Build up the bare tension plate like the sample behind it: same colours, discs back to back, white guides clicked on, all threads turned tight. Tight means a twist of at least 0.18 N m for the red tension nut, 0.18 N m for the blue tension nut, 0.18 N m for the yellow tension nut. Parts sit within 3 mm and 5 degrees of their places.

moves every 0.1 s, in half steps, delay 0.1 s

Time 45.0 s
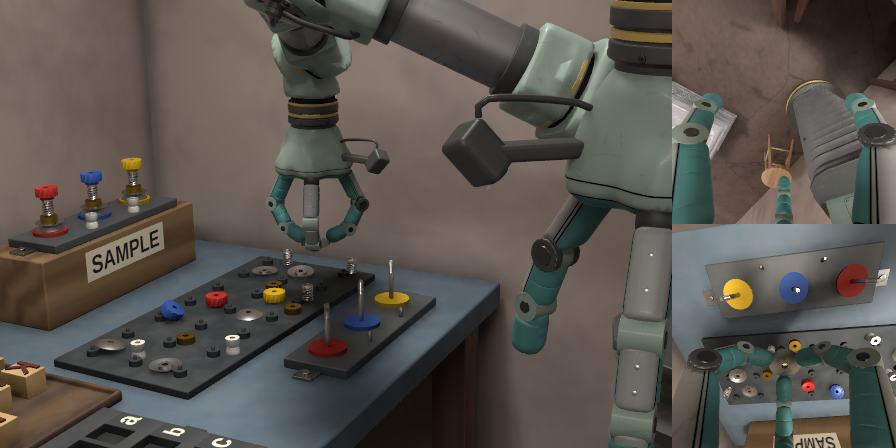C516 R499592547499600501411499455029t500478632i520511632m480511632e497502484 L540551363500600500442500581142t500582647i571459647m429459647e597508325

R573518429499488498500
R548526454
R526528477
R511522492
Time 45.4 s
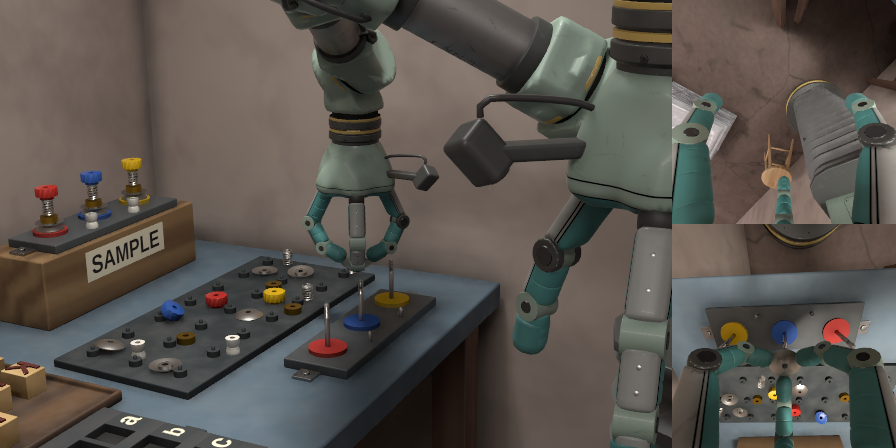C516 R508595538499600501413500450029t500478632i520511632m480511632e499501479 L540551363500600500442500581142t500582647i571459647m429459647e597508325

R505514497
hold
hold
hold
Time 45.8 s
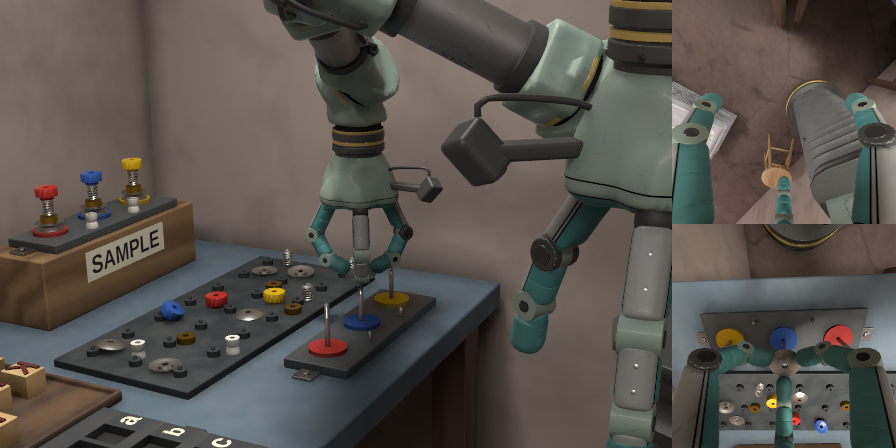C516 R509597538500600500413500450029t500478632i520511632m480511632e498502479 L540551363500600500442500581142t500582647i571459647m429459647e597508325

R503498501
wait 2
R503498501
R503500501
R503504501
R503510501
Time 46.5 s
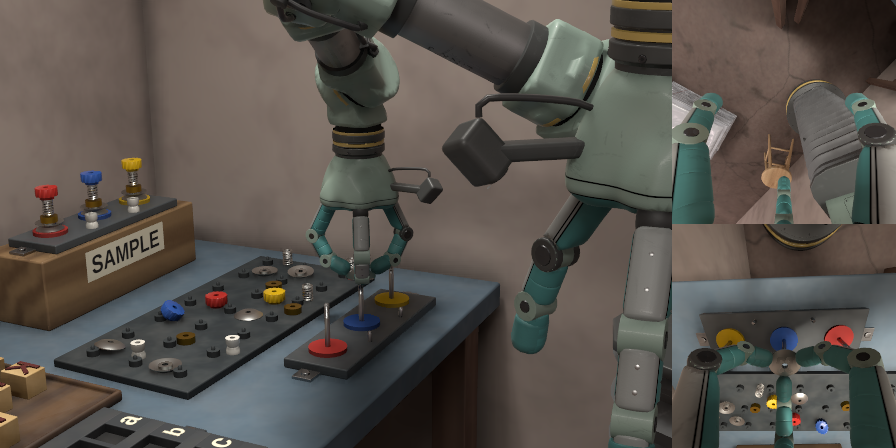C516 R509598538500600500413500450029t500478632i520511632m480511632e498502480 L540551363500600500442500581142t500582647i571459647m429459647e597508325

R503518501
R503528501
R503542501
R504554500
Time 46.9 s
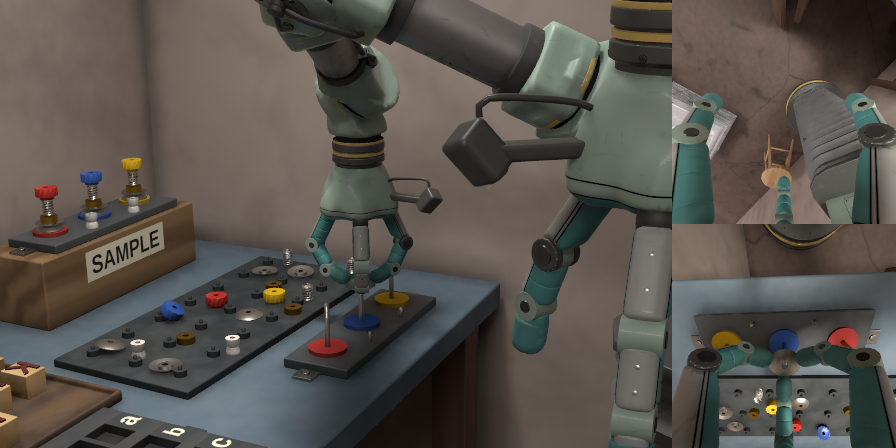C516 R508601538500600500413500450029t500478632i520511632m480511632e497504481 L540551363500600500442500581142t500582647i571459647m429459647e597508325

R504554498e483536514
R504546500
R502530499
R503514501
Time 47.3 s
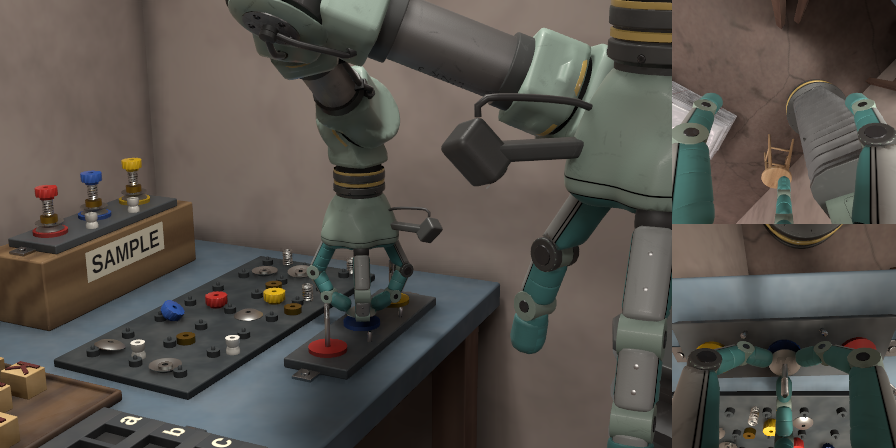C516 R509610538500600500413500450029t500478632i520511632m480511632e494510483 L540551363500600500442500581142t500582647i571459647m429459647e597508325

hold
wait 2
Rt500501500i497499499m503498499
Rt500499500i499500500m501500500
Rt500498500i501501500m499501500
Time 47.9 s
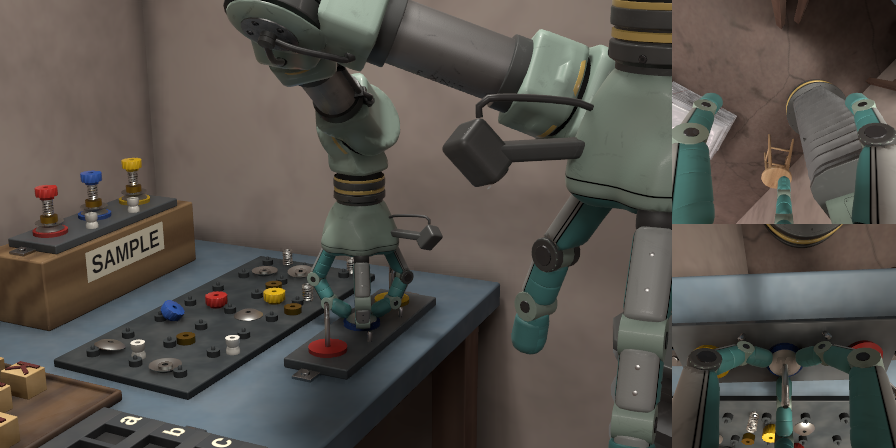C516 R509611538500600500413500450029t500478632i520511632m480511632e493511484 L540551363500600500442500581142t500582647i571459647m429459647e597508325

Rt500497500i503502500m497502500
Rt500496500i504502500m496502500
Rt500496500i504502500m496502500
Rt500497500i503502500m497502500
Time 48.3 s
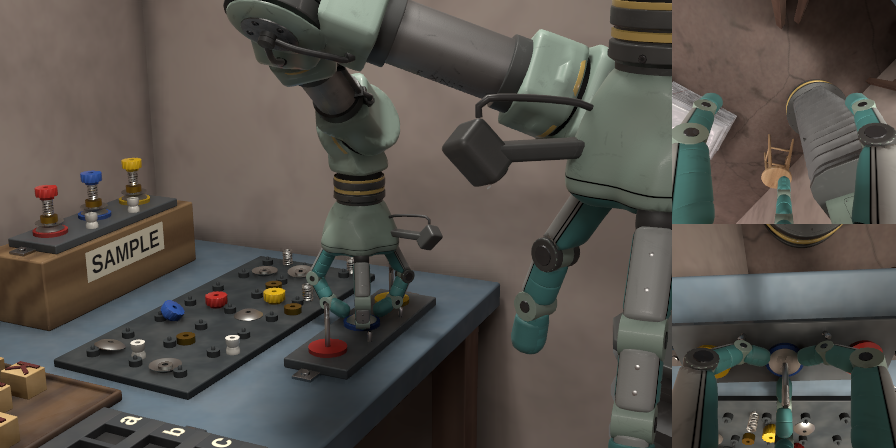C516 R509611538500600500413500450036t500474632i523513632m478513632e493511484 L540551363500600500442500581142t500582647i571459647m429459647e597508325

hold
hold
hold
R502490499
R502476499
